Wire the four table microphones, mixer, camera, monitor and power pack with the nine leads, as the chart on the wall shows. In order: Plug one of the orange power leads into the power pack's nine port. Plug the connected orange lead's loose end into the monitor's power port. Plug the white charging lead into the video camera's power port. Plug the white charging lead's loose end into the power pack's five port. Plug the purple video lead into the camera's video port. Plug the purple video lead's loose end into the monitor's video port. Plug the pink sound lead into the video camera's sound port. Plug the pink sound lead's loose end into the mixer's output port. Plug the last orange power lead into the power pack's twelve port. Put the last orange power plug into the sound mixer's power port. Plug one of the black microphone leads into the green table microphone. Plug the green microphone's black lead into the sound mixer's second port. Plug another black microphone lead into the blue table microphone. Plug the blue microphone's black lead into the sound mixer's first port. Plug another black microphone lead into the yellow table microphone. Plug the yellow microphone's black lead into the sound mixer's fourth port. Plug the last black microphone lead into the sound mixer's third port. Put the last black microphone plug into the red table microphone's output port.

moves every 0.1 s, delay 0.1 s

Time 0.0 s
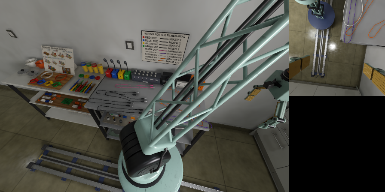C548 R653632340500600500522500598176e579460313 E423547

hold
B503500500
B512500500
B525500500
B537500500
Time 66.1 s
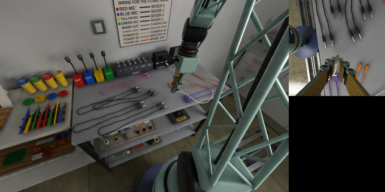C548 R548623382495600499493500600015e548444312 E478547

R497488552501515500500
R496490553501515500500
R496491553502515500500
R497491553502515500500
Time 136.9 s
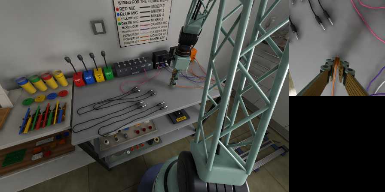C548 R553639410494600501507499600011e552459343 E478547

R491471509499515500500
R486475514499517500500
R483482518499517500500
R480487521500517501500
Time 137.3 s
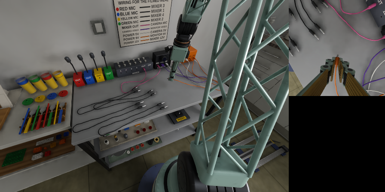C548 R548627415495600502530500595011e549455336 E478547

R478493524500518501500
R477496524501518501500
R477499524501517501500
R477499523501517501500
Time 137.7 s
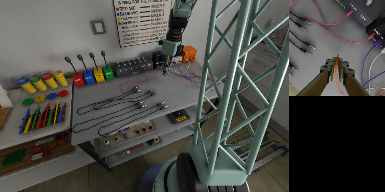C548 R538624425496600502555500584011e544456339 E478547

R477500524501517501500
R477501524501517501500
R478503524501518501500
R478504524502518500500
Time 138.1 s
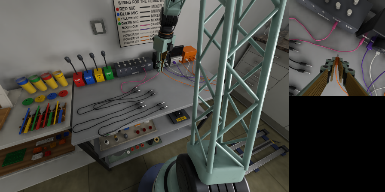C548 R528624436496600503575501566011e538460345 E478547

R479507524502517500500
R480508524501517501500
R483512523501515501500
R485514521502512501500
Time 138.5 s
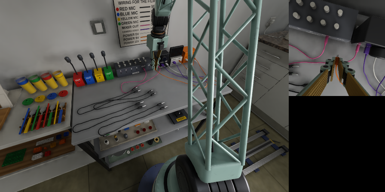C548 R519628446498600504590500544011e533465353 E478547

R489515517502507501500
R494514513
R497512509
R498507505
